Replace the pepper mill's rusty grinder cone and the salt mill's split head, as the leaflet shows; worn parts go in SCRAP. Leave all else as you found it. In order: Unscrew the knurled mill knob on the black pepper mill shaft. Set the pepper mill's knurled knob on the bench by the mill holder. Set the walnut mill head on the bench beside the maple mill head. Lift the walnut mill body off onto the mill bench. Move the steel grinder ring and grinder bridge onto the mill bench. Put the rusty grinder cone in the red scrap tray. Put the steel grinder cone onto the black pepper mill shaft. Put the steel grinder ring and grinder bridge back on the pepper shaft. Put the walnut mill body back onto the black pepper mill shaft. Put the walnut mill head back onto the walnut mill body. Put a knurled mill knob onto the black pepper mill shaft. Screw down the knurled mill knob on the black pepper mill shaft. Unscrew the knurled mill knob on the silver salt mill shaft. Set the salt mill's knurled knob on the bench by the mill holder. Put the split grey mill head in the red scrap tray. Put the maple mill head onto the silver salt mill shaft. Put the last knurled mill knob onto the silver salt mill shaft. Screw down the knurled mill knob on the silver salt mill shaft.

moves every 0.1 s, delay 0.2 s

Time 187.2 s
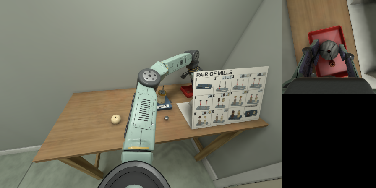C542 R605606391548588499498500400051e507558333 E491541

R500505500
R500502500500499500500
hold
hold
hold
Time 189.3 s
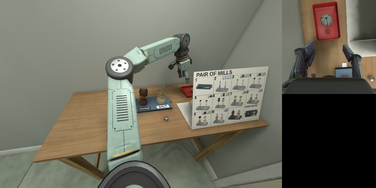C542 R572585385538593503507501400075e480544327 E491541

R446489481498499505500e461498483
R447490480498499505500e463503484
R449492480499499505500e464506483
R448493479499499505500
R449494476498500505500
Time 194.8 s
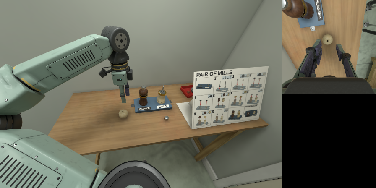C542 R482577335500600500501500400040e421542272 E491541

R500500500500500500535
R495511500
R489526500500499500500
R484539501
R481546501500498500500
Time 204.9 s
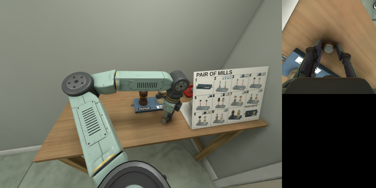C542 R538614329500600500438500421040e449553317 E491541

hold
R500500500500500500500
hold
hold
hold
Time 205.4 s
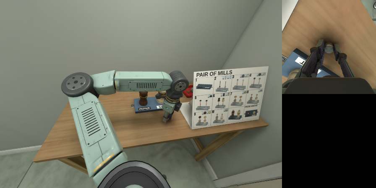C542 R538615329500600500438500422024e448553317 E491541

hold
hold
R500500500500500500490
hold
hold
hold
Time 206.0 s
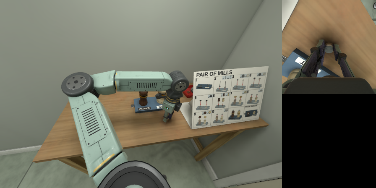C542 R538615329500600500438500422024e449553317 E491541

hold
R500486501500497500500
R500470502500494500500e501488496
R499458504500490500500e502483494
R499453508500487500500
R499450515500485500500
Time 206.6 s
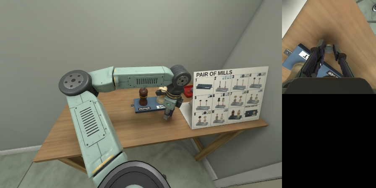C542 R538606330500600500442500418024e449551316 E491541

R498452520499484500500
R497456525499485500500
R497459531500485501500
R496464536501485501500e516485501
R496471540501485500500
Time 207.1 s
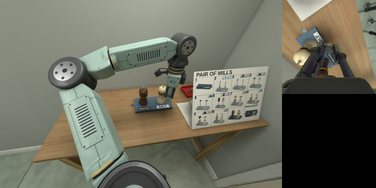C542 R537581340501600499467499406024e452538311 E491541

R495483542500485500500
R496496538501487501500
R497508526501491501500
R499514513501494500500
R499511505501496500500
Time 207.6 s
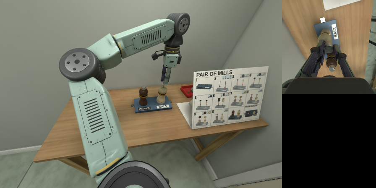C542 R535571360500600499492499400024e460533313 E491541

hold
hold
hold
R501503500
R501505500
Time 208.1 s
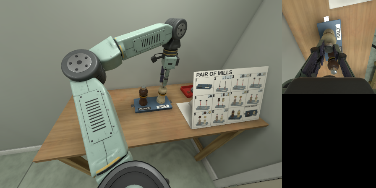C542 R534575362500600500497500400024e461534314 E491541

R500507500
R500509500
R500509500
R500508500
R500505500
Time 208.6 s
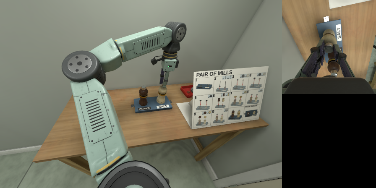C542 R535578362500600500497500400024e460535315 E491541

hold
hold
R500502500500523500500
R500502500500547500500e498519510
R500502500500557500500
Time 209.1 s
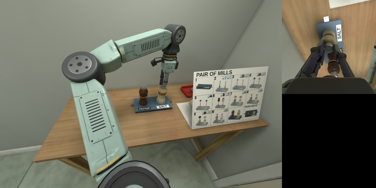C542 R535579362500600500494500400024e460536315 E491541

R500502500500557500500
R500502500500557500500
R500502500500557500500
R500502500500557500500e501510505
R500502500500557500500e501505503
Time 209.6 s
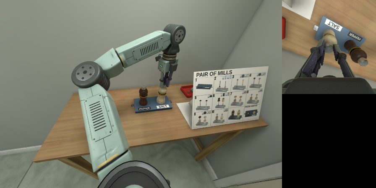C542 R535579362500600500412500453024e459545320 E491541

R500502500500557500500e500505502
R500502500500558500500e500500500
R500502500500557500500
R500502499500556500500e499499499
R500502499500558500500
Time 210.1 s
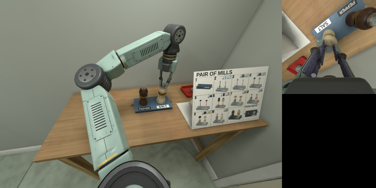C542 R535579362500600500415500553024e460548321 E491541

R500502499500558500500e499500500
R500502500499557500500e500499500
R500502500499556500500e500502501
R500502500500557500500e499500499
R500502499500557500500
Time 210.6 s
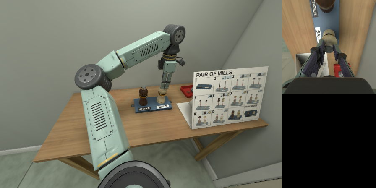C542 R535580362500600500504500600024e460548321 E491541

R500502500500557500500e499499499
R500502500500556500500
R499502500500557500500e499500499
R500502500500558500500e500499499
R500502500500556500500e499497498
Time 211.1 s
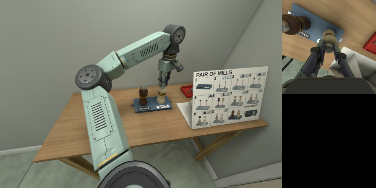C542 R535579362500600500588500547024e460549322 E491541

R500502500500557500500e500499500
R500502500500557500500
R500502500500552500510
R500502500500534500500
R500502500500513500500
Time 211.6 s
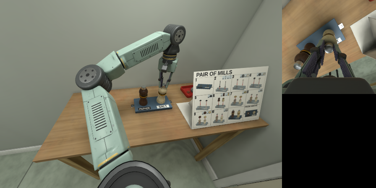C542 R535579362500600500586500448024e460549322 E491541

hold
R500500500500496500500
R500500500500476500500
R500499500500456500500
R500499500500446500500
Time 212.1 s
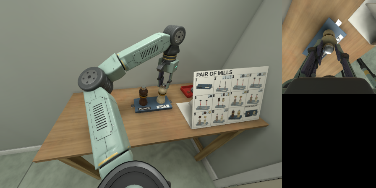C542 R535580362500600500577500437034e460551323 E491541

R500499500500444500500e498482491
R500500501500443500500
R500500500500444500500
R499500500500444500500
R499499500500444500500e499494496
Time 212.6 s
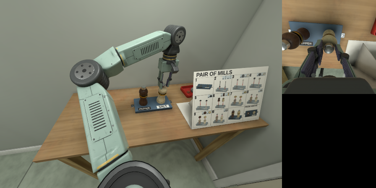C542 R535580362500600500595500531034e459543319 E491541

R500499500500443500500e499498498
R501500500500443500500e500501500
R500500500500444500500e500499499
R500500500500445500500e499501500
R500500500500444500500e500498499
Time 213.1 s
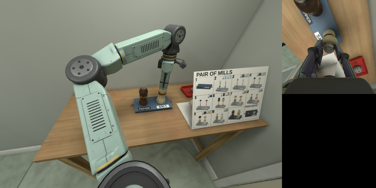C542 R535580362500600500531500595034e459539317 E491541

R500500500500444500500e500500500
R500500500500444500500e499499499
R500500500500444500500e500501501
R500500500500443500500e500498499
R500500500500444500500e500500500
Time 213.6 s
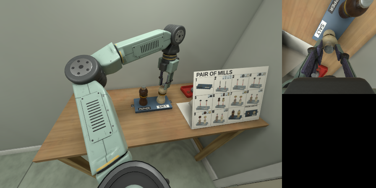C542 R535580362500600500426500567034e459539316 E491541

R500499500500443500500e500503502
R500500500500444500500e501502502
R500500500500444500500e501501501
R500500500499444500500e501499500
R500500500499444500500e500500500
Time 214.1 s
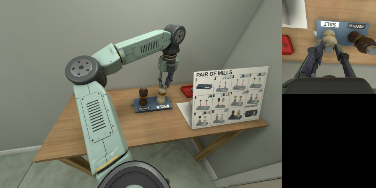C542 R535580362500600500405500470034e459539317 E491541

R500500500500444500500e500498499
R500500500500443501500e501495497
R500500500500447501500e501499500
R500499500500467500500
R500500500500488499500
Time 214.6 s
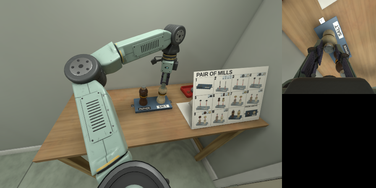C542 R535579362500600500468500405034e459538316 E491541

hold
R500500500500500500482
hold
hold
hold
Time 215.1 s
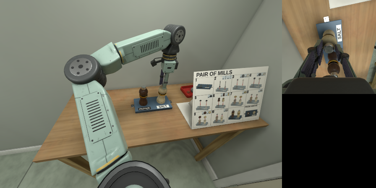C542 R535579362500600500497500400034e459538316 E491541

hold
hold
hold
hold
R500500500500523500500
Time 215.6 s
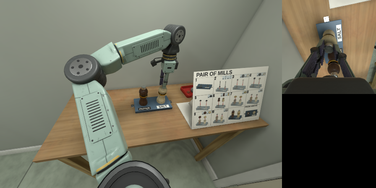C542 R535579362500600500497500400024e459538316 E491541

R500500500500547500500
R500500500500557500500e500521511
R500500500500556500500
R500500500500556500500
R500500500500556500500e501508504
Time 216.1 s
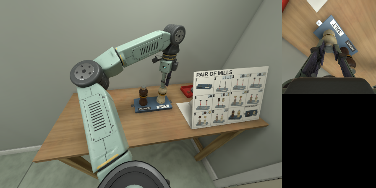C542 R535579362500600500437500422024e459544319 E491541

R500500500500555500500e501502501
R500500499500556500500e501502501
R500500499500557500500e500499500
R500500500500556500500
R500500499500557500500e500498499
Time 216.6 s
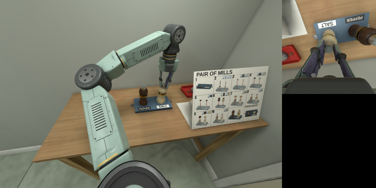C542 R535579362500600500400500504024e460548321 E491541

R500500499500556500500e500499499
R500500499500557500500e499496498
R500500500500557500500e500500500
R500500500500557500500e499499499
R500500500500556500500e500500500
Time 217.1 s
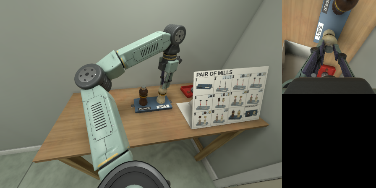C542 R535580362500600500463500593024e460548321 E491541

R500500500500556500500e500502501
R500500500500556500500e499499499
R499500500500556500500
R499500500500557500500e499499499
R500500500500556500500e500500500
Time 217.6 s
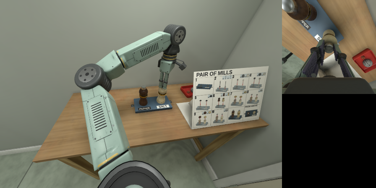C542 R535580362500600500562500579024e460548321 E491541

R500500500500557500500e500498499
R500500500500557500500e500499500
R500500500500555500500e500502501
R500500500500556500500e501499500
R500500500500553500510
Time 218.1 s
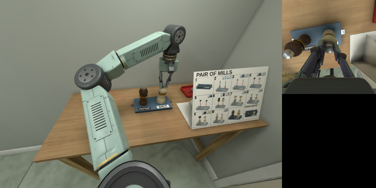C542 R535580362500600500600500496024e460548321 E491541

R500500500500533500500
R500500500500513500500
hold
R500500500500496500500
R500500500500476500500
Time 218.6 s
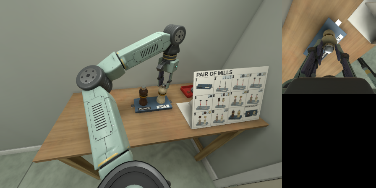C542 R535580362500600500573500432034e460549322 E491541

R500500500500455500500e498485492
R500500500500446500500
R500500500500445500500
R499500500500444500500
R499499500500444500500
